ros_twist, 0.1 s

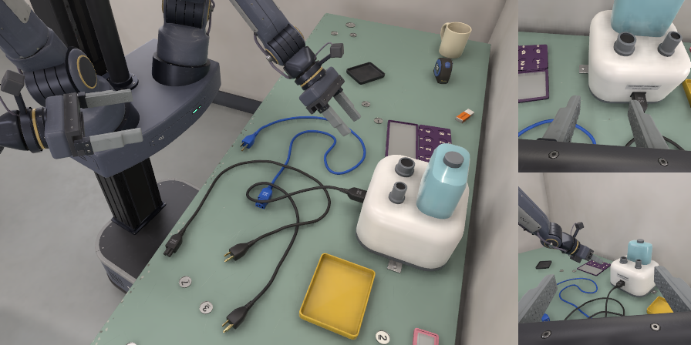R 343 -264 354, 60 80 -7, 80 -59 8, 110. L 581 123 174, 78 1 -63, 6 -100 6, 54. Camera 814 -590 782, -38 57 -73, 83 55 -1

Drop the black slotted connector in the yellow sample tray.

right_twist: {linear: {x: -0.001, y: 0.000, z: 0.000}, angular: {x: 0.00, y: 0.00, z: 0.00}}
right_gripper: {position: 0.110}
left_twist: {linear: {x: 0.048, y: -0.171, z: -0.131}, angular: {x: 0.09, y: 0.29, z: 0.32}}
left_gripper: {position: 0.054}
